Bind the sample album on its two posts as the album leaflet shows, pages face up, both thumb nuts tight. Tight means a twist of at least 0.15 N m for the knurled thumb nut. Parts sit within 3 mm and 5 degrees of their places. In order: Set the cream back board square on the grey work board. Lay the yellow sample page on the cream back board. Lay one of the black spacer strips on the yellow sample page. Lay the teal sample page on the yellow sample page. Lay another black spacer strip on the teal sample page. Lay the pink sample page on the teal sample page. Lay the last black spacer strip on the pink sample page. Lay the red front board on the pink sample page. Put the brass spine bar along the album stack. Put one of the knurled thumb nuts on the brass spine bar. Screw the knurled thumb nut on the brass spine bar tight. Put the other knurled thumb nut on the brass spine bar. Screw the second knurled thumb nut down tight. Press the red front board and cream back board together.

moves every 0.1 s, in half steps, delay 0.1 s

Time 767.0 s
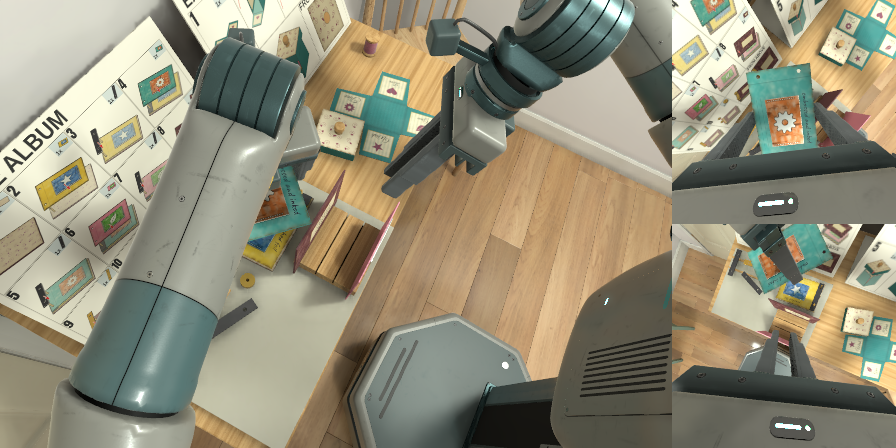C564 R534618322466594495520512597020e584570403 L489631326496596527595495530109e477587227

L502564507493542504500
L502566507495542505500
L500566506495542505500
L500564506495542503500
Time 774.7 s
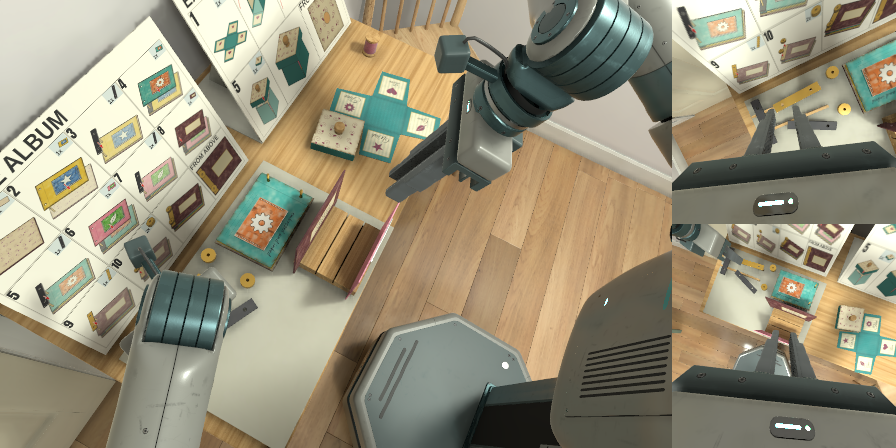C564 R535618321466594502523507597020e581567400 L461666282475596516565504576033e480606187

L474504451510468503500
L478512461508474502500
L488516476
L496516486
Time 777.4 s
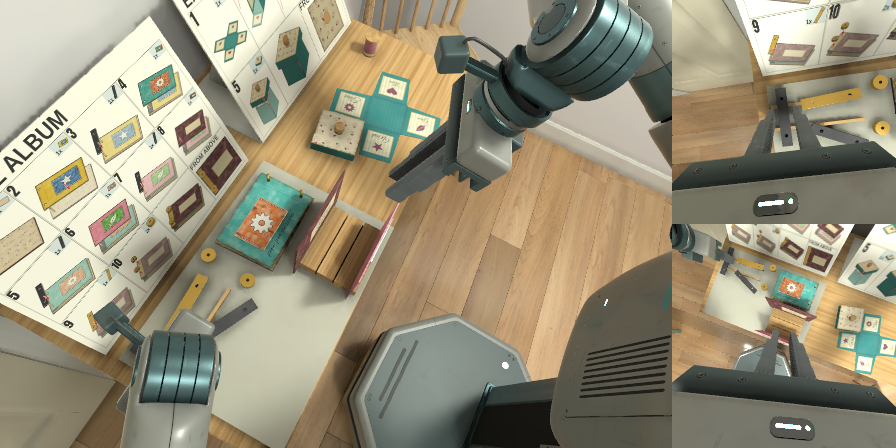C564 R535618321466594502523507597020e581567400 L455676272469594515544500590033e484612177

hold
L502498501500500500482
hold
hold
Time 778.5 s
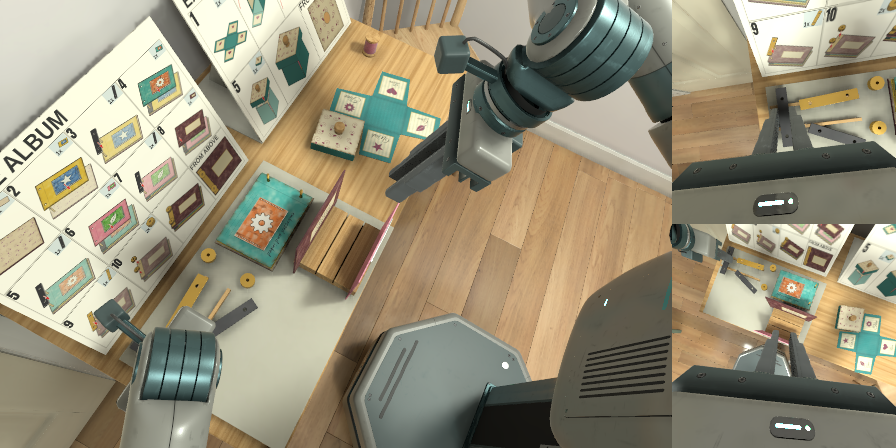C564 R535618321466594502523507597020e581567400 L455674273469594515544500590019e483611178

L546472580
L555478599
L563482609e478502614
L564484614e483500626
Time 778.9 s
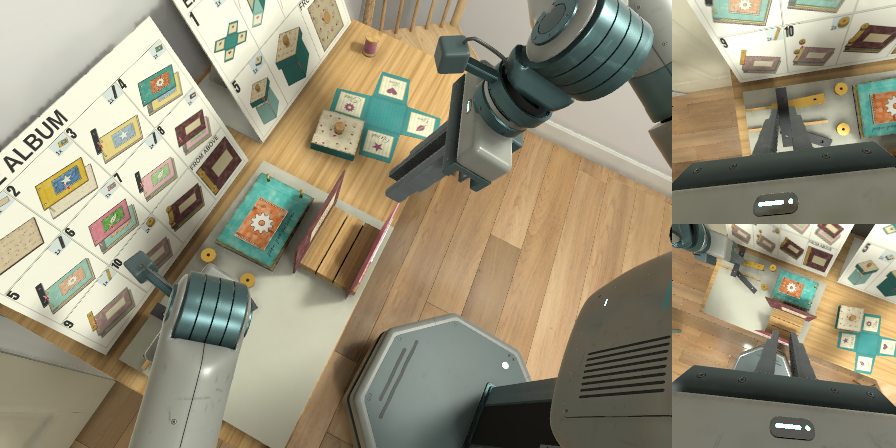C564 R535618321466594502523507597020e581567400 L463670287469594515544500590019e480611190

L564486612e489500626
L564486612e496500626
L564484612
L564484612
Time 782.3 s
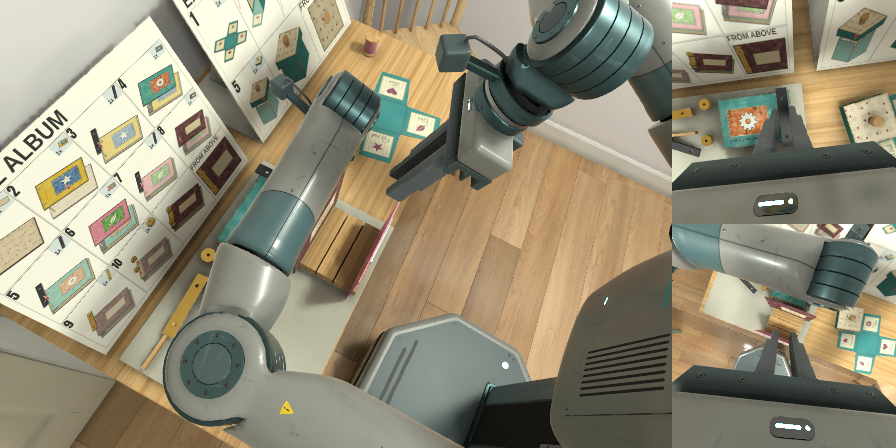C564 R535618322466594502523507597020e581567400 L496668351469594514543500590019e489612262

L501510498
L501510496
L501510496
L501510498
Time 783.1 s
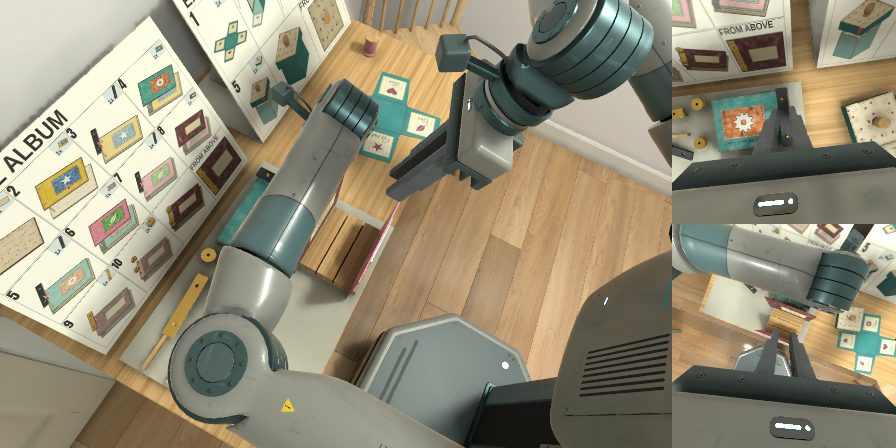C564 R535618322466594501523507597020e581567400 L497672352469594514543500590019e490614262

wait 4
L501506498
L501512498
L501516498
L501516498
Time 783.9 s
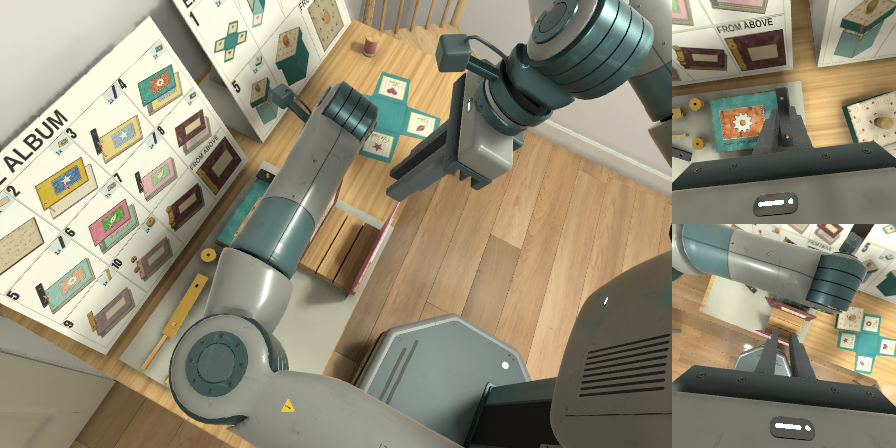C564 R535618321466594501523507597020e581567400 L497673352469594514543500590019e490615262

R501498498
L501508498499498502511
hold
hold
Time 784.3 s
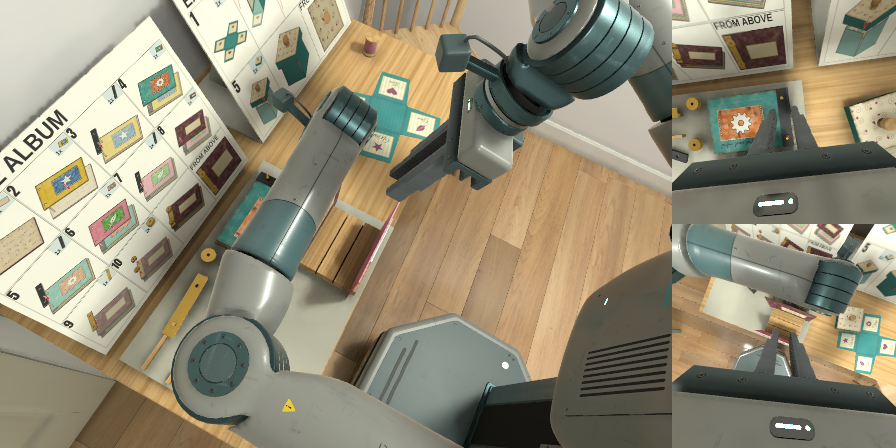C564 R535618321466594501523507597020e581567400 L496675351468594514542501591031e490616262

hold
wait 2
L503486497
L502470494
L502446484505498497500
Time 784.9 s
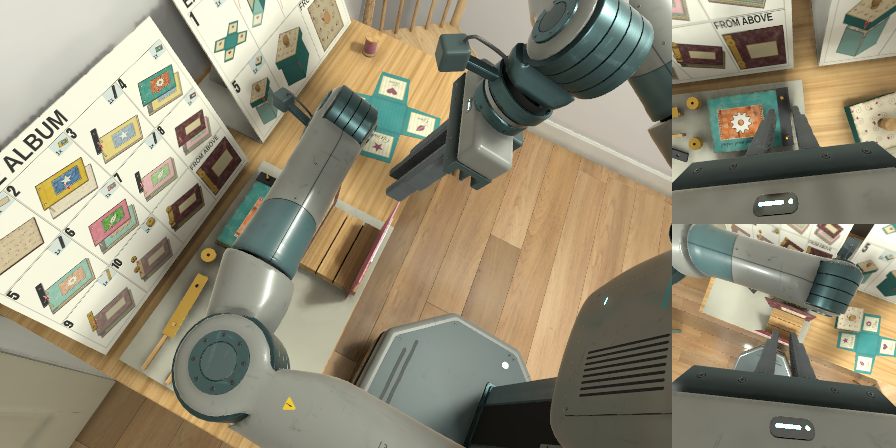C564 R535618322466594501523507597020e581567400 L497674351469594514542501591031e490616262

L504426472512494495500
L507412454519488493500
R501498496500498500500 L509406440522484489540e464474428
R503502497501492498500 L509404430524482488540e463474417
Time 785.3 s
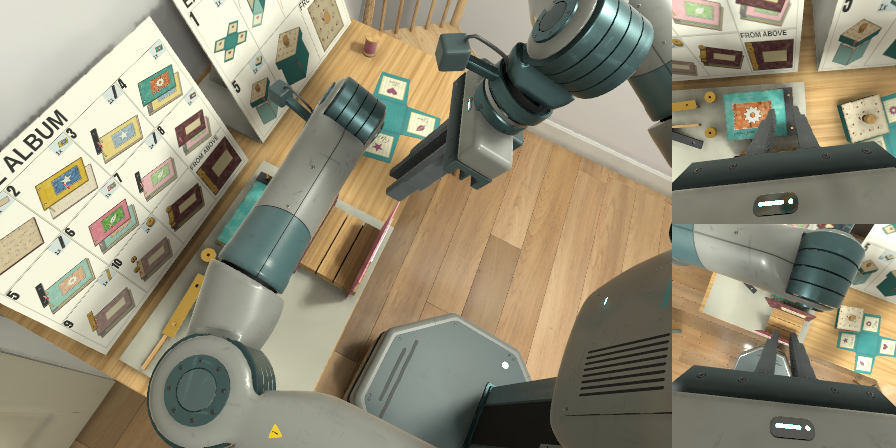C564 R535618322466594501523507597020e581567400 L497662346471593520538492592031e487611256

R502506499502486499500 L509402426525480486540
R504512499503476497500e507518510 L511404424525480484540
R506516502503468497500e513522514 L511404424523482484540
R508520502504464495500 L511404424524482482526
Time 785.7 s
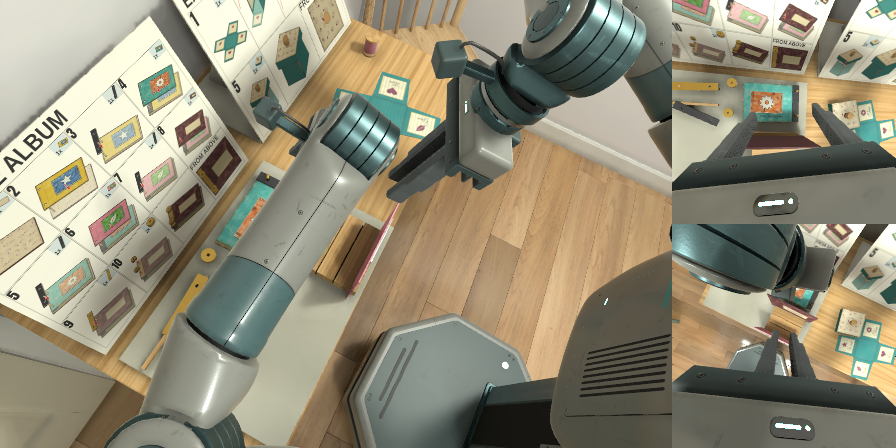C564 R536619322467594499512505599020e582568401 L499644333475591532525474593112e480607241

R509522505504462495500 L510404426524482482500
R509524505503462497500 L510406428524482482500
R509524505503462497500 L510412434522484481500
R509524505503462497500 L509428446519486483500
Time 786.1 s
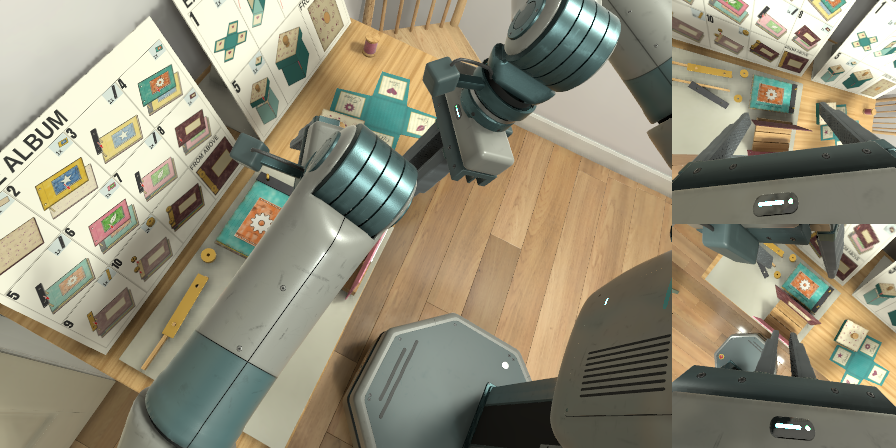C564 R537623322471595494489503599020e584573404 L501627320480588543511458590128e477603225

R510524503503462497500 L508450463514490487500
R510524503502460499500 L506472479507494491500
R509524505502462501500
R509522507500462500500
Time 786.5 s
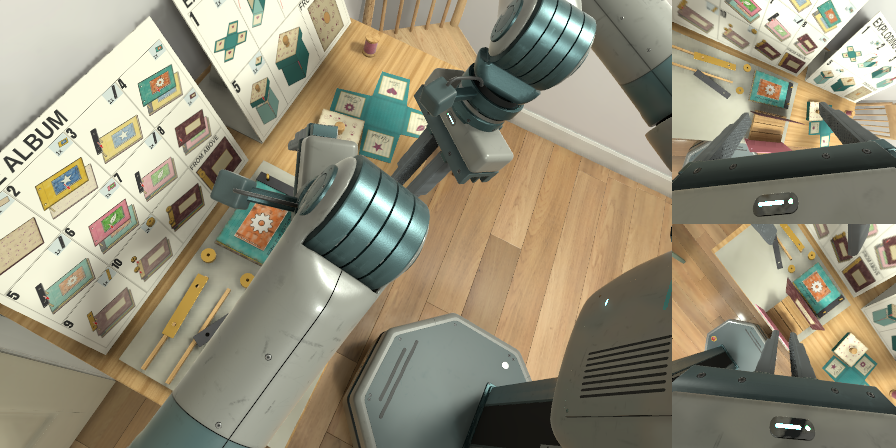C564 R538628323474596489465502594020e587579407 L502619314484585549503450587128e476602216

R509522505500462500500 L502498501500500500500
R510522503500460500500
R508524502502462501500
R507524504500462500500
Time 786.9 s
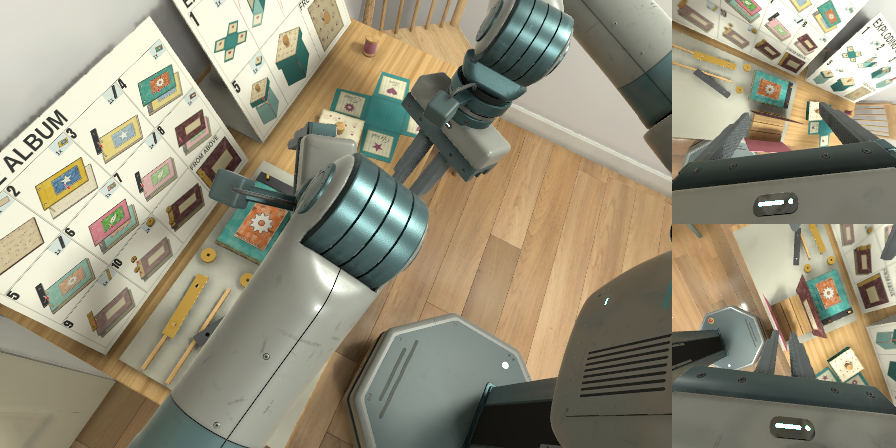C564 R539632324478596483443502582020e590586410 L502619314484586549503450587128e476601216

R507524504499462502500
R509522505499462502500
R509522505499462504500
R510522503499462504500
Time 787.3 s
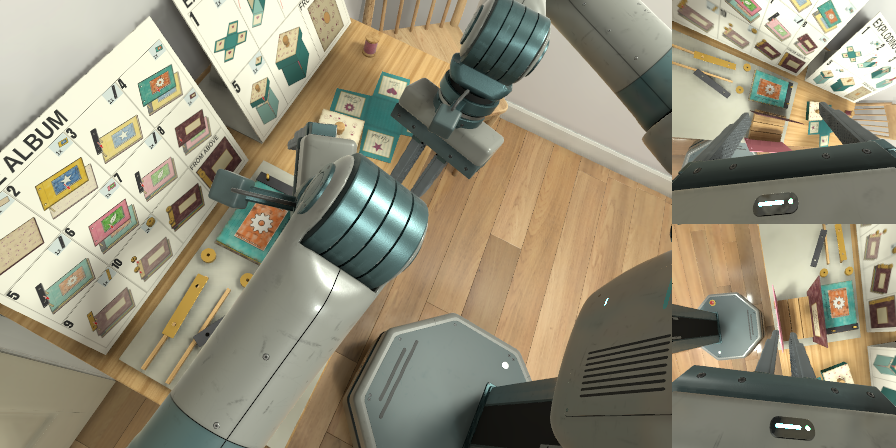C564 R541637325482596478425501567020e592592411 L502619314484586549503450587128e476601216

R510524503499462504500e518526509
R507528504499468502500
R507530504499476502500
R504528501498486501500
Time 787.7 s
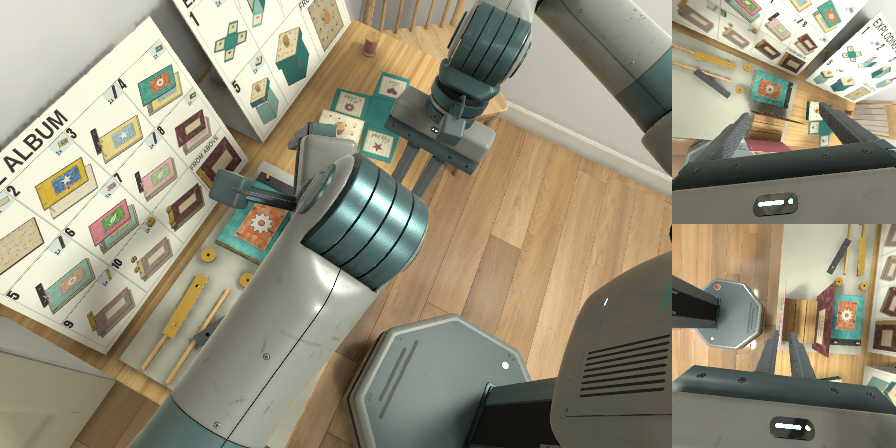C564 R542642326485595474413500549020e595596413 L502619314484586549503450587128e476602216

R504522499
R502512499
hold
hold
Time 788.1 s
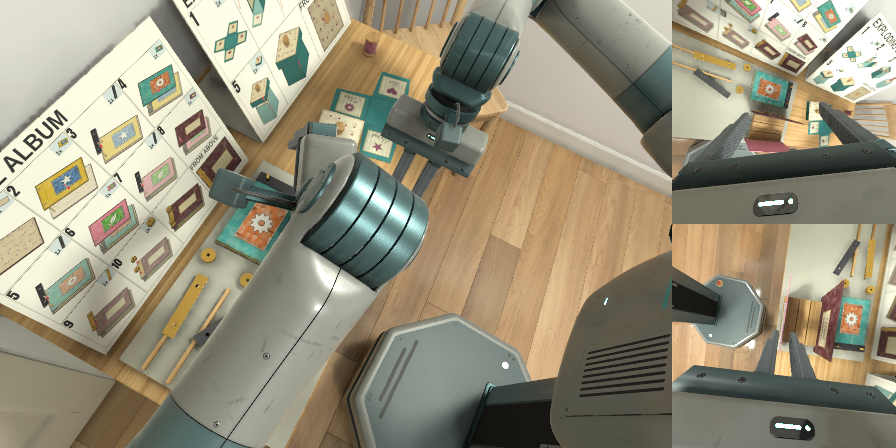C564 R542646326486595472411500545020e597600414 L502619314484586549503450587128e476601216

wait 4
R501510498
R501520498502500501500
R502534499
R502538501
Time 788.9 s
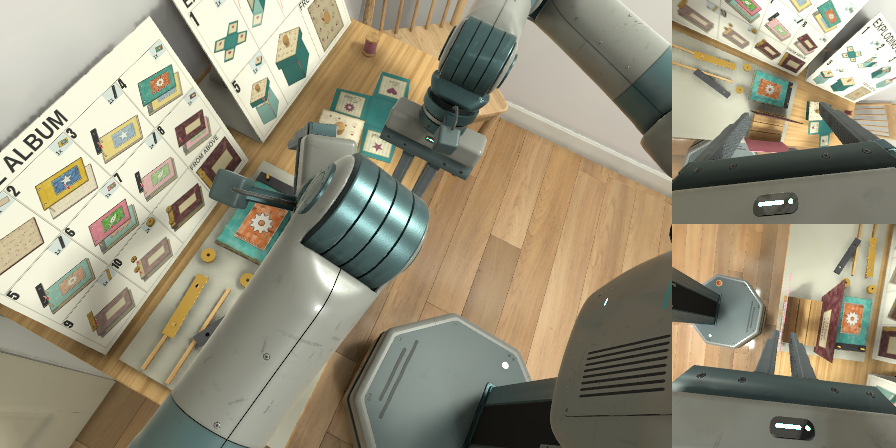C564 R542647326486595472411500545020e597601414 L502619314484586549503450587128e476602216

R502536501
R502528501
R501516498
hold
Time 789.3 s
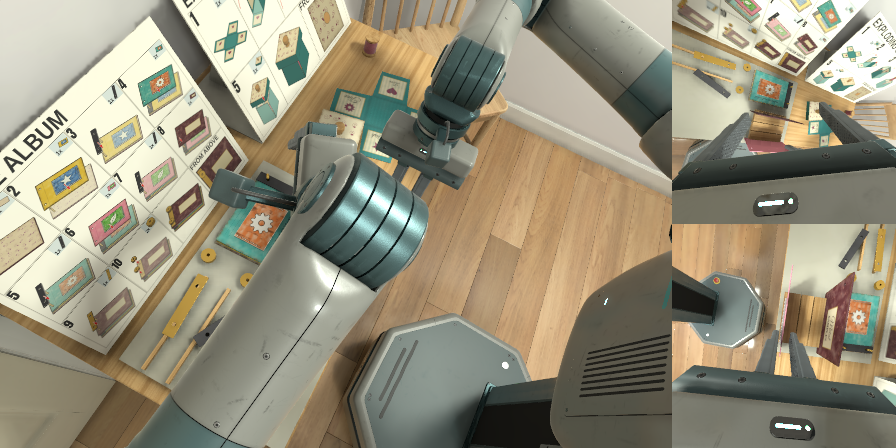C564 R542654326486595473411500545020e598606414 L502619314484586549503450587128e476601216

hold
R502498499500500500480
hold
hold
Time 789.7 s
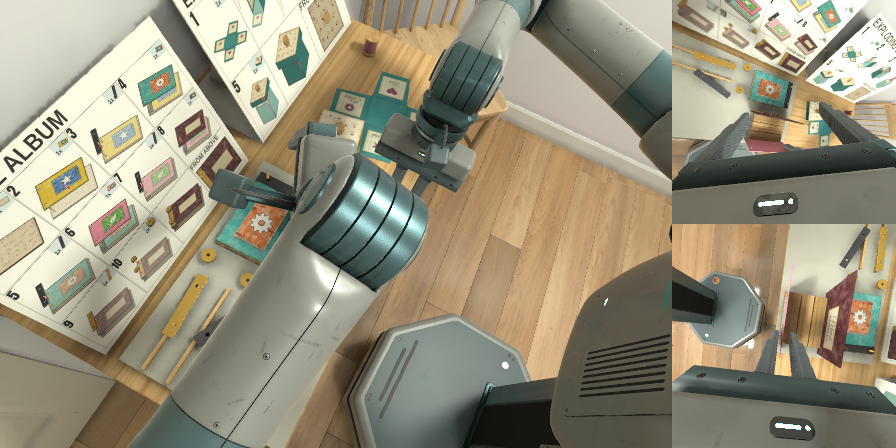C564 R542655326486595473411500545018e598606413 L502619314484586549503450587128e476601216

hold
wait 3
R501486498
R501474498
R498458499496506499500
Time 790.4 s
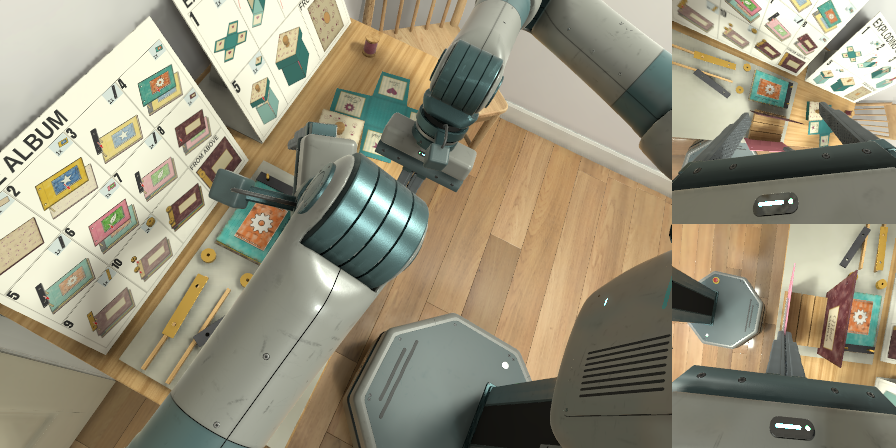C564 R542654326486595473411500545001e598606413 L502619314484586549503450587128e476602216

R494450500490512499500
R489450501484520498500
R487454503480526496500
R485460502476532495500
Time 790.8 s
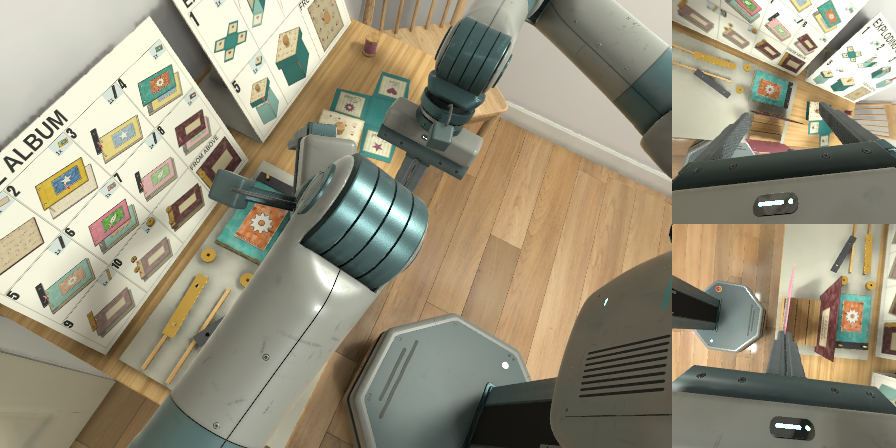C564 R541647327485594469414503550001e599603414 L502619314484586549503450587128e476601216

R482460503474532495500e532498513
R483462501474532495500
R482460503475530493500
R482462503473530492500
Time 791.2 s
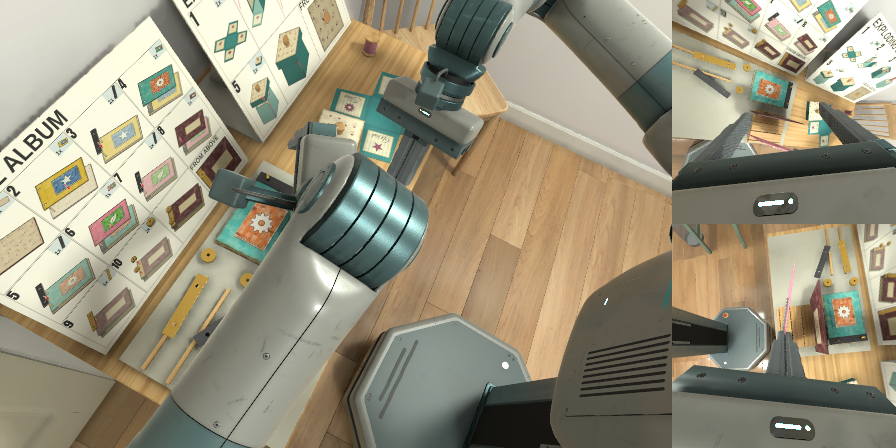C564 R538640327481589458425514565001e604602416 L502619314484586549503450587128e476601216

R481464503474530490500
R477468506474530490500
R475470508474528490500 L502500501
R473472509472528490500 L504504507
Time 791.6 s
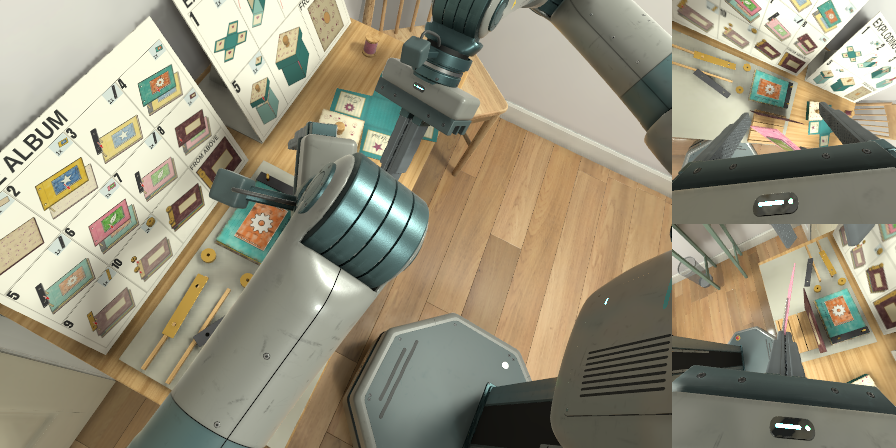C564 R534633328477583448440530574001e608603418 L502619314484586549503450587128e476601216

R472474511472526488500 L505512518
R470474512471526486500 L509520536
R470476512471526486500 L512528547
R470476510471524486500 L512526545
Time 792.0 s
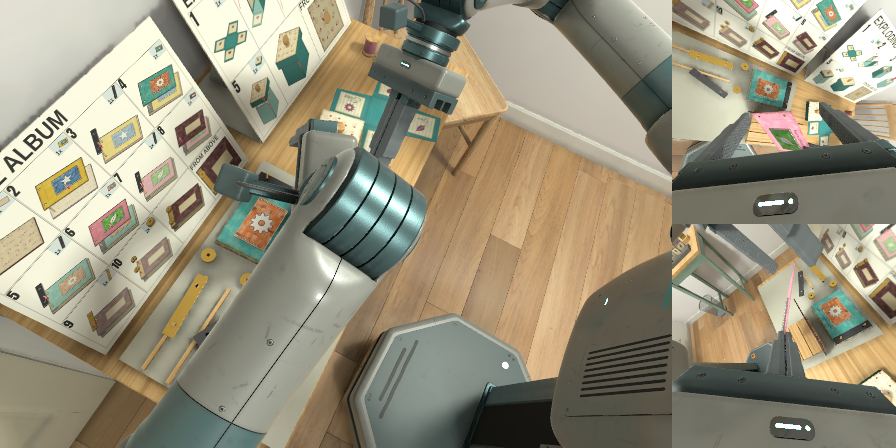C564 R529629330474575439456547576001e611605419 L502621317484586549503451587128e476603219

R470478510473524486500 L511520534
R470482510471524486500 L507510519
R470490510471522484500
R470500510469522483500
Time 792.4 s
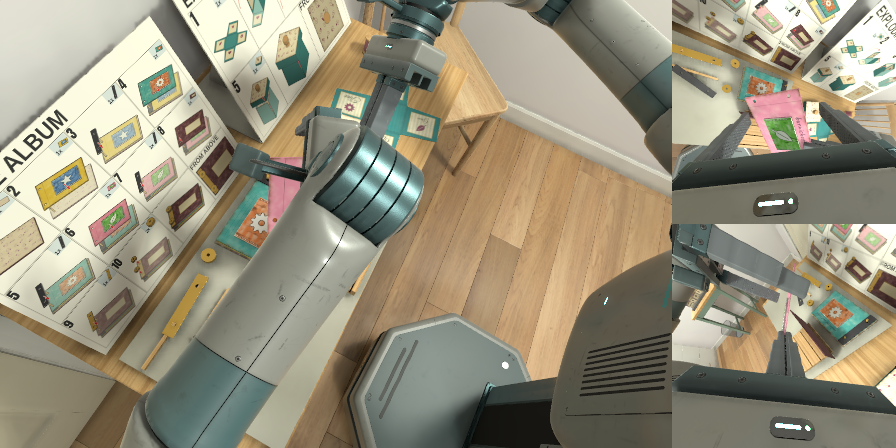C564 R523625333471566430473564572001e612608419 L504625324484586549503451587128e477605225

R470506510470520481500
R470510510470520481500
R472510511472518482500
R479508507475516485500
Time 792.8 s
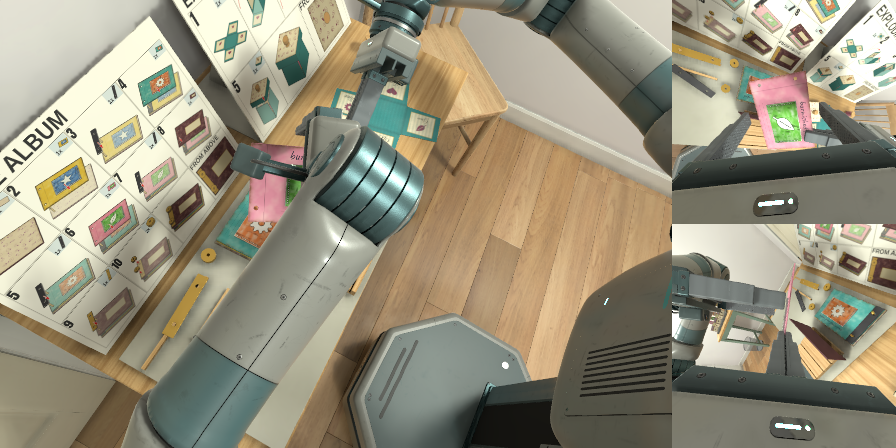C564 R517626335469555423490579561001e613613418 L504626325484586549503451587128e477605225

R486504504480512488500
R491500502
hold
hold
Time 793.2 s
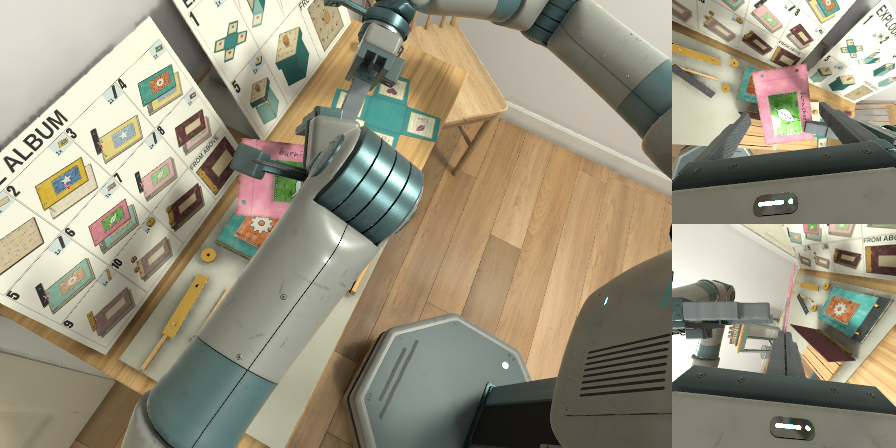C564 R514627336467548419501586550001e614617418 L504625325484586549503450587128e477605225

hold
L499506504
L497516510
L496528515502498501500
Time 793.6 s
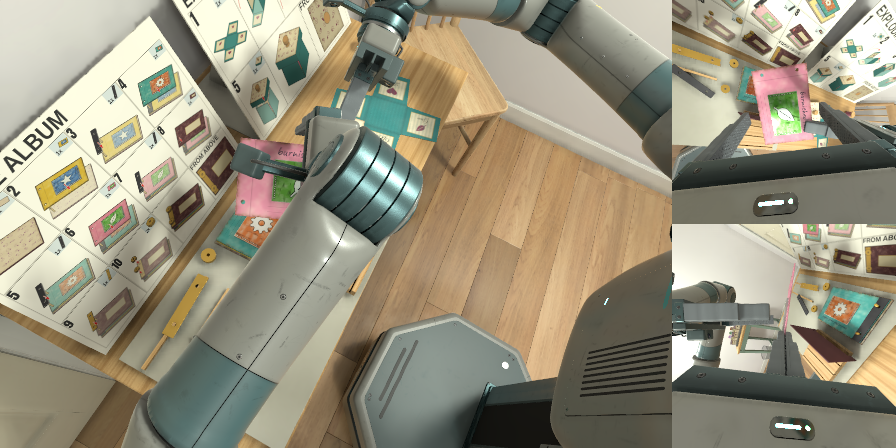C564 R514627336467548419501586550001e614617418 L504626325484586549503450587128e477606226

L495532519
L496528515
L497522512
hold
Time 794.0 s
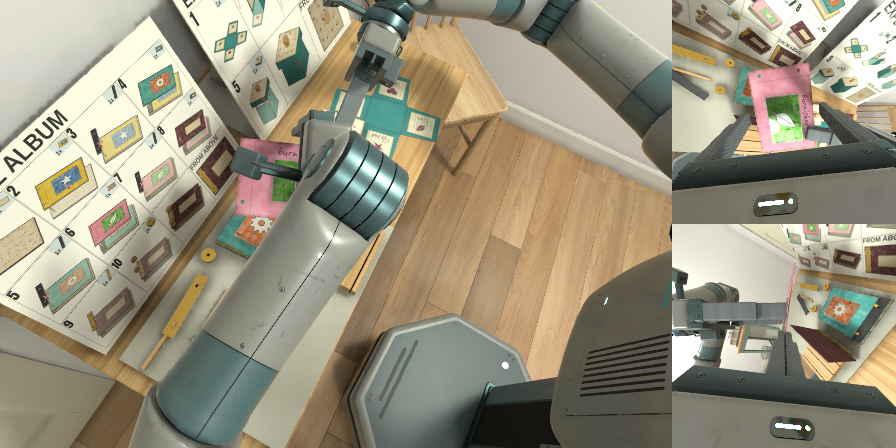C564 R514627336467548419501586550001e614617418 L503632328484585550502450587128e478610227

hold
hold
L502498499499500502479
hold
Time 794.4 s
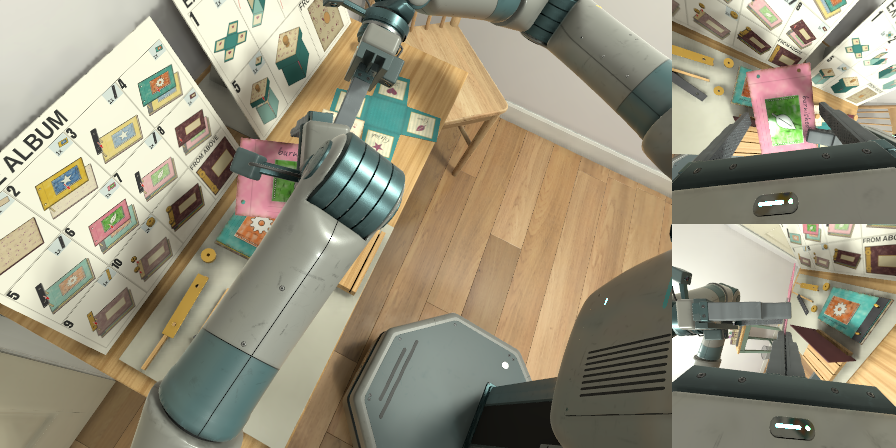C564 R514627336467548419501586550001e614617418 L502633329484585550502450586128e478611227

hold
hold
R501498496501500498519
hold
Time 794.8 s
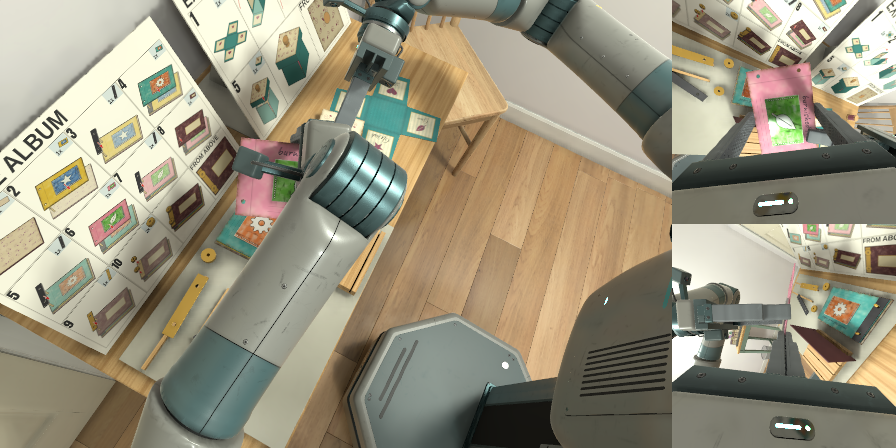C564 R514627336466548419501586550001e614617418 L502633329483585549502450587110e478610228

hold
R502500499500500500500
hold
hold
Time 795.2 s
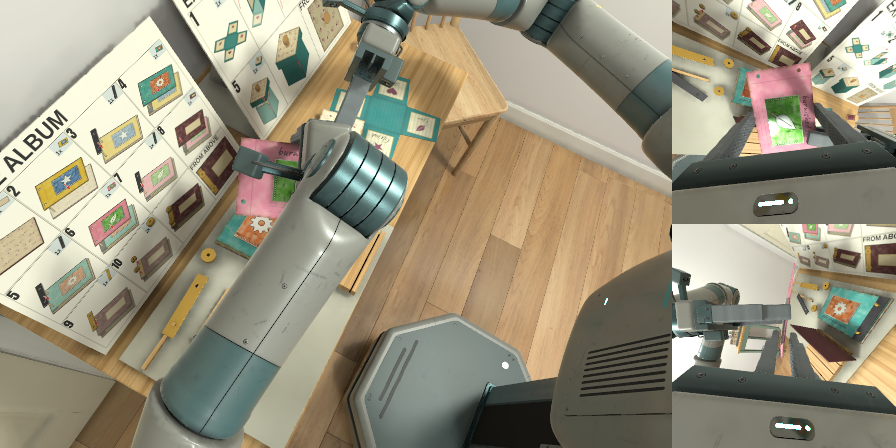C564 R514627336467548419502586550020e614617418 L503633329483585549502450587110e478610228

hold
R506490510
R512482522
R517474536
R519474536 L501496496500502500500
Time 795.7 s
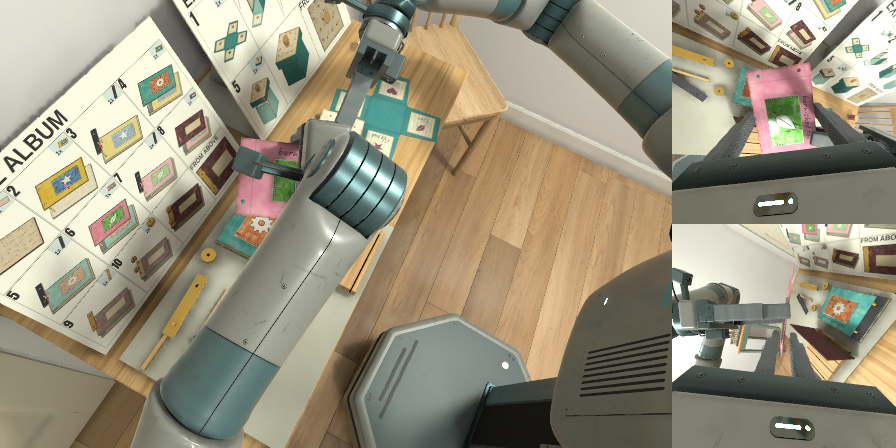C564 R515626338467548419502586550020e615616418 L502633329483585549502450587110e478610228

R514484531506502500500 L501490496498508501500
R511494520513506497500 L499480498496514505500
R512504516522508496500 L497462497491524510500
R517508519531510494500 L495448496488532513500
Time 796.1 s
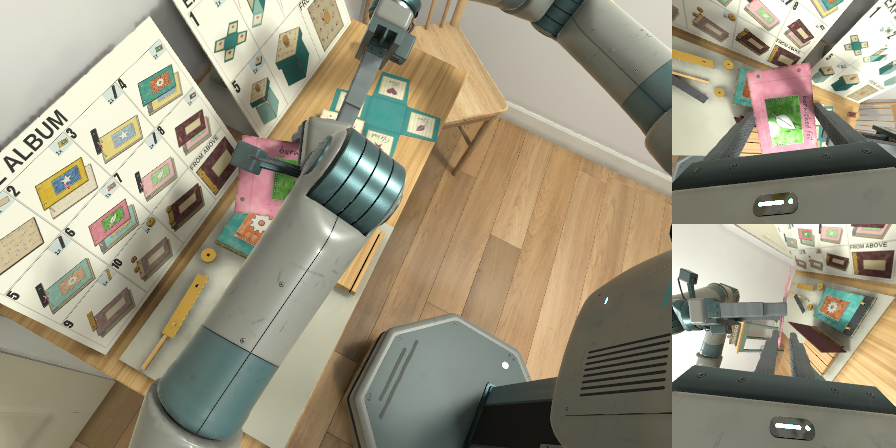C564 R517624344466551421503585553020e619613420 L502632329484586549507451587110e478609228

R522508525535512493500 L497436497487536515500e495436509
R523508527538514492500 L494432498487538515500
R523510527538514492500e507448506 L494428498488538513500
R523510527536512491500e507450506 L492428498488538513500
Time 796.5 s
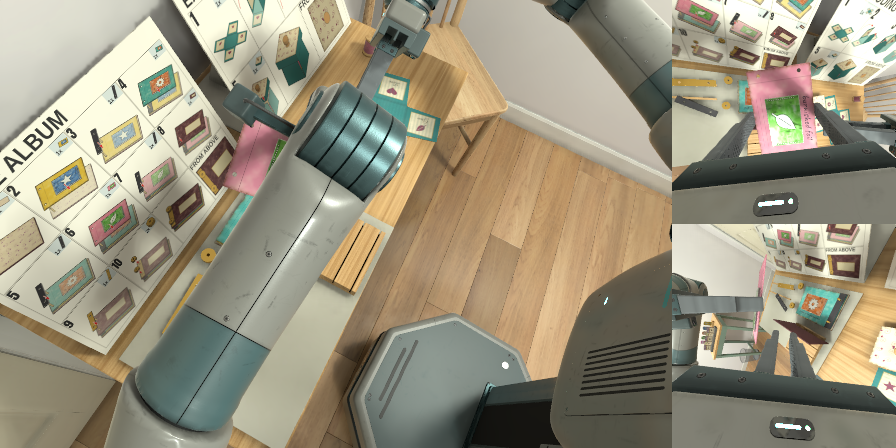C564 R520625349463566435510573568020e621605421 L501621329487588546529460587110e477599229

R524510525535512493500 L493430496488538513500
R526510524536512491500 L493434496488540513500
R528510520538514492500 L490448497488540513500
R529510514538514492500 L485470500490540512500
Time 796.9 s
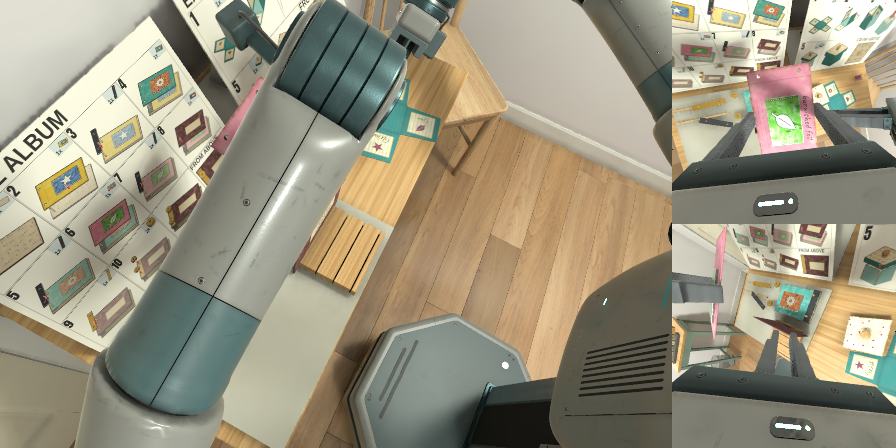C564 R525628354462580454519555581020e623597422 L500609329490591541552470580110e478588232

R530512511537514494500 L477504500490540512500
R531512509535512493500 L471530500490540512500
R528512504536512491500 L471550500490540512500
R527510499536512491500 L473560501491540510500
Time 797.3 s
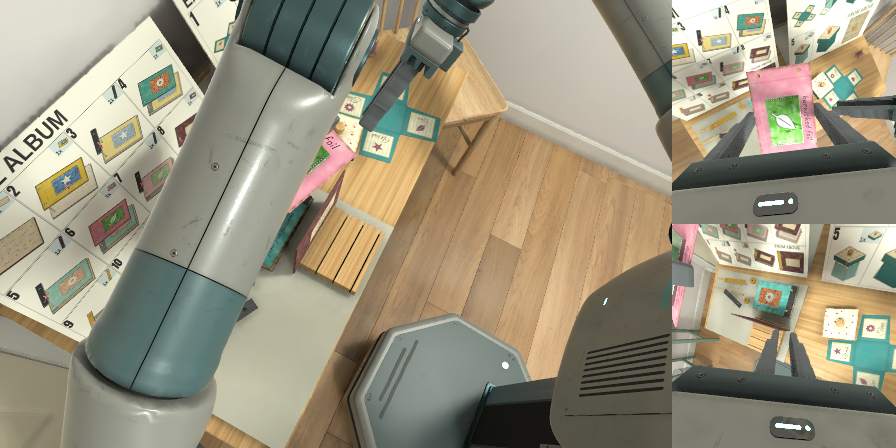C564 R530630357462590477528535589020e621590422 L496608329493593537573479565110e478586234

R524508494538514492500 L480564498491540510500
R521508491535514493500 L486566498491540510500
R515504490531510494500 L490568497491540510500
R510504493523508494500 L495568496492540508500
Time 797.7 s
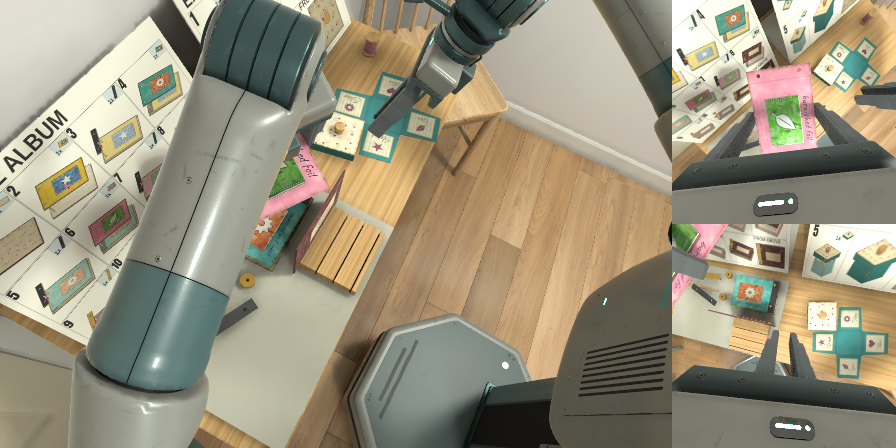C564 R534632357465594501537513592020e612584419 L492620330496595532588488545110e478592233

R507500496514504496500 L497568497492540508500
L497568497492542506500
L497568497492542506500
L495568496494542507500
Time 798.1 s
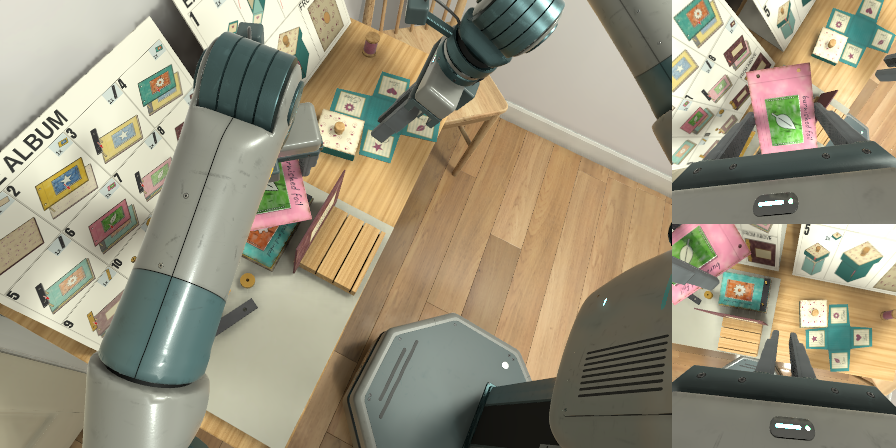C564 R535633356468594512540502592020e605581416 L491632330500596527597494522110e478599233

L495570496494542507500
L495568496495542505500
L497568497493542504500
L496568499495542505500
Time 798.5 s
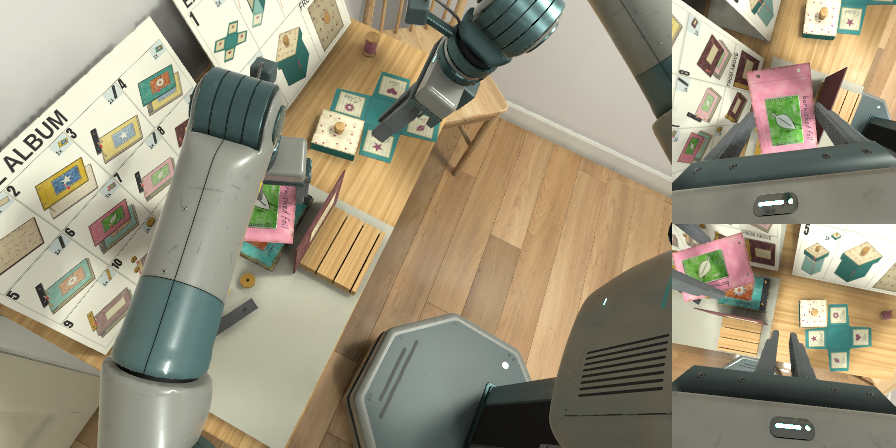C564 R535633356468594512540502592020e605581416 L490645329503597523600498495110e478605233

L496568499495542505500
L497568497495540503500
L497562495497534503500
L499558496498526501500
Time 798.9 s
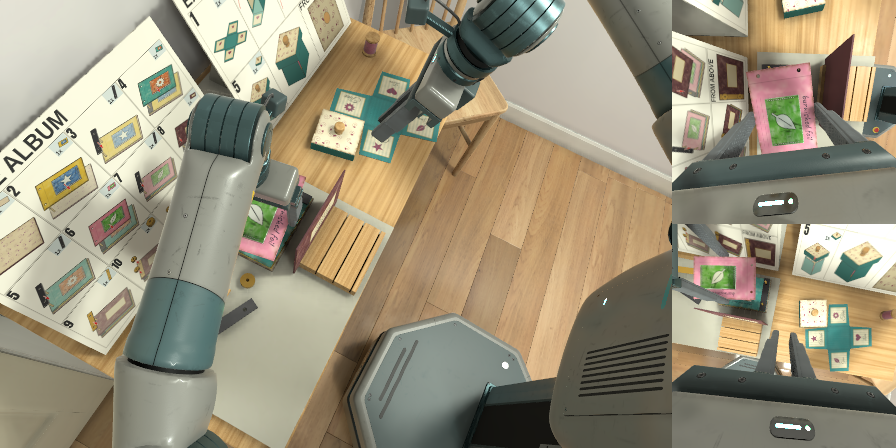C564 R535633356468594512540502592020e605581416 L489658329506598518595500469110e479611235

L501546496499516502500
L501532498
hold
L501504498
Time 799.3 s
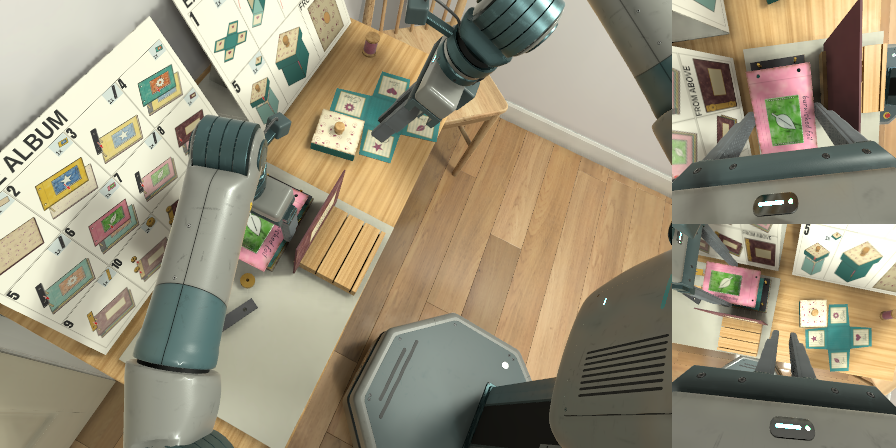C564 R535633356468594512540502592020e605581416 L488667329507598516591500458110e480615234

hold
L502498499
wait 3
L506500508
L511502520498500499500
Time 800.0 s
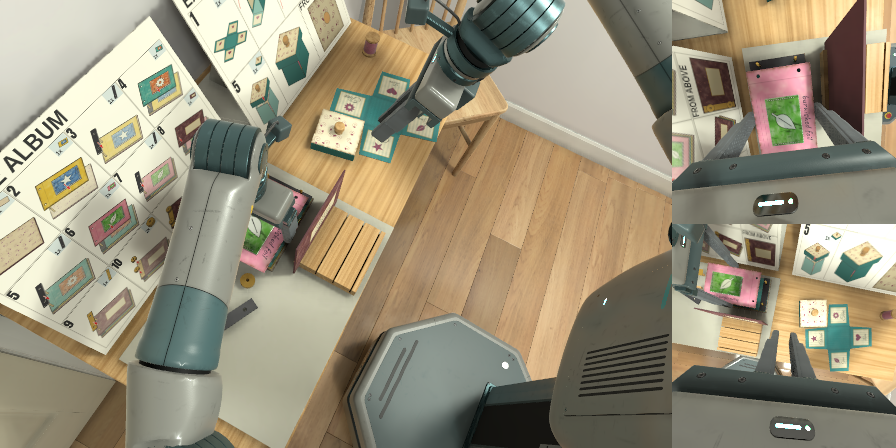C564 R535633356468594512540502592020e605581416 L488668329507598516591500458110e480616234

L515504527
L515504527
L510506517
L506508508
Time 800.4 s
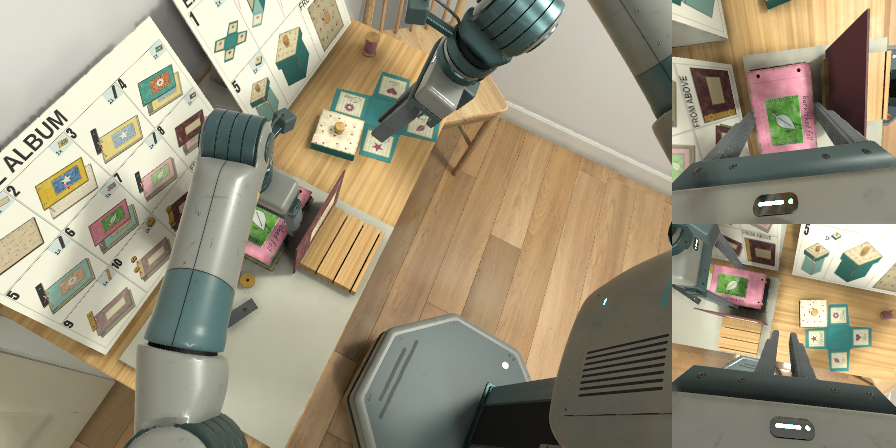C564 R535633356468594512540502592020e605581416 L490669333508599515591499458110e481616239

L502508501
L501508498
L501510498
L501510498
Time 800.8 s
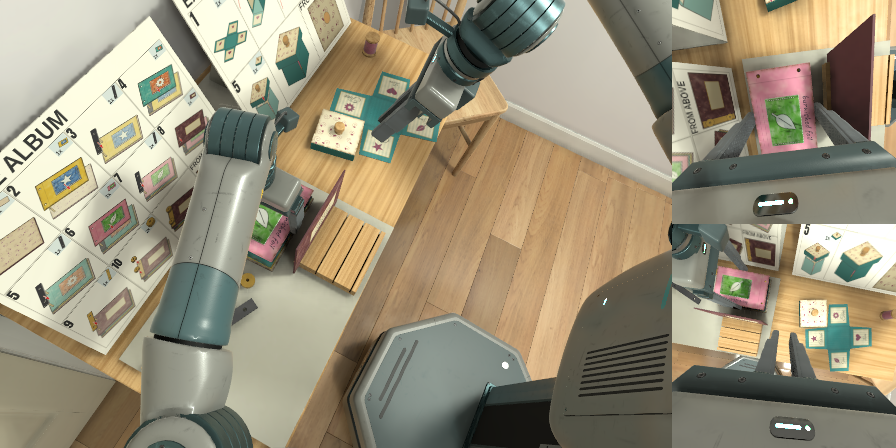C564 R535633356468594512540502592020e605581416 L491671335508599515591499458110e482617240

L501510498
L501508498
hold
L503502497
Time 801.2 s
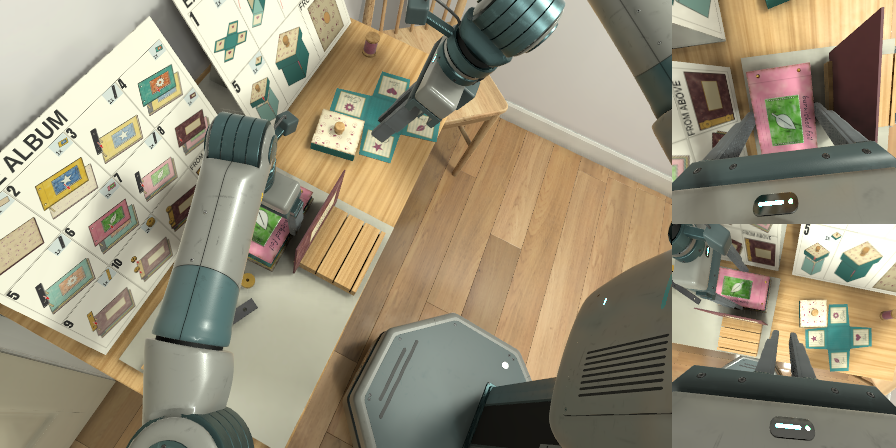C564 R535633356468594512540502592020e605581416 L491673335508599515591500458110e482618240

hold
hold
L501498498
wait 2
L501502498
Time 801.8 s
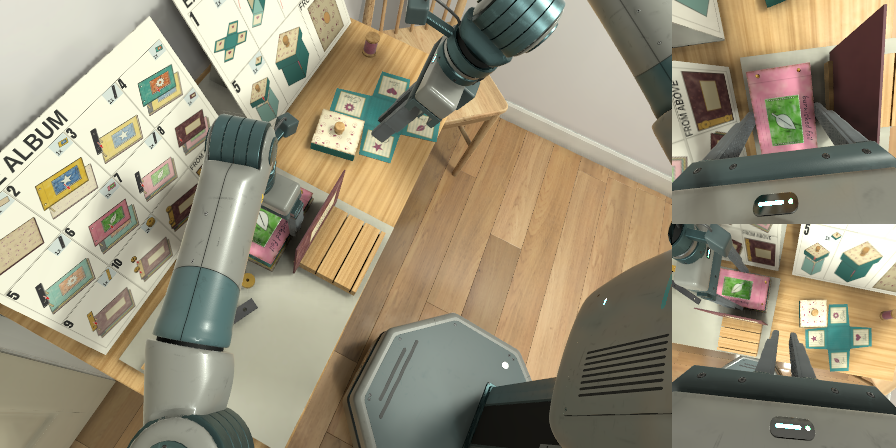C564 R535633356468594512540502592020e605581416 L491673335508599515591500458110e482618240

L501508498
L501512496
L501510498
L501506498
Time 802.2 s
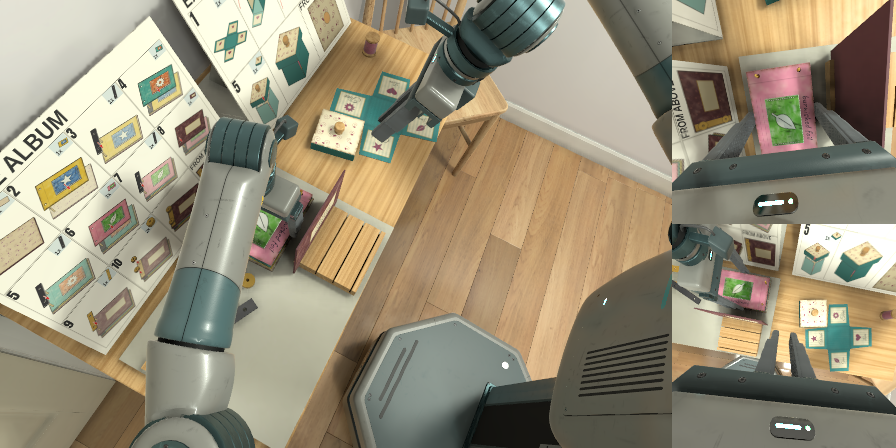C564 R535633356468594512540502592020e605581416 L491675334508599515591499458110e482619240

L502502499500500500511
hold
hold
L501498498
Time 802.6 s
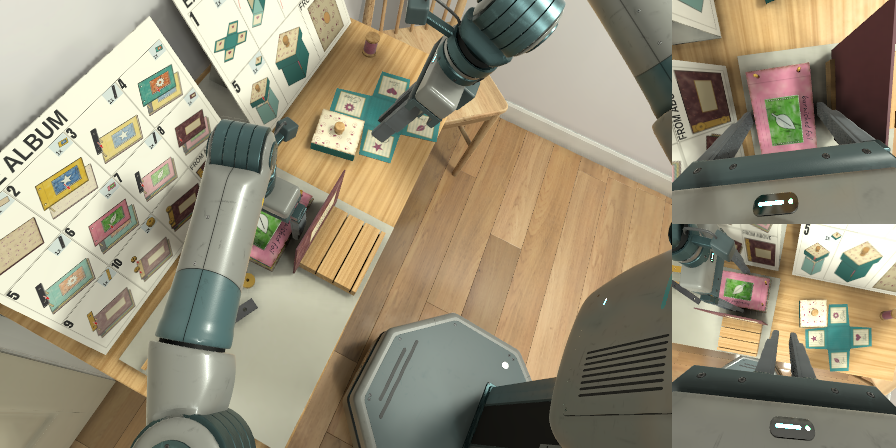C564 R535633356468594512540502592020e605581416 L491676335508599515591499458121e482619240

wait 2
L501486498
L499470496
L497448482501504502500
L493432467503510505500
